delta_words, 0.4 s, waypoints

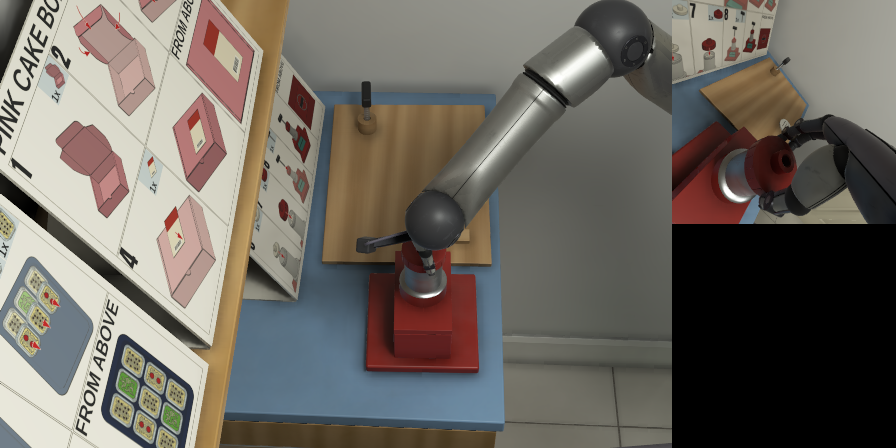R 67 1176 956, 0 100 0, 8 0 100, 51, tips 4 8 103, 22 72 105, 5 72 105, -9 35 48. Base. Camera 1352, -3 76 65, 100 4 0

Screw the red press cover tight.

R left 3 up 1 ccw 7 open 3t499497500i500502500m500502500r500500501 B500500500
